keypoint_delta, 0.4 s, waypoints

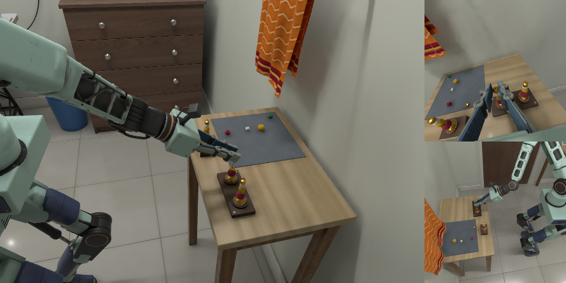R 72 530 578, 83 53 18, 23 -1 -97, 17. Base. Camera 653, 3 65 76, 100 -5 0

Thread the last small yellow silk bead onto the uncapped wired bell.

R500514500501500495499500505 B501500500
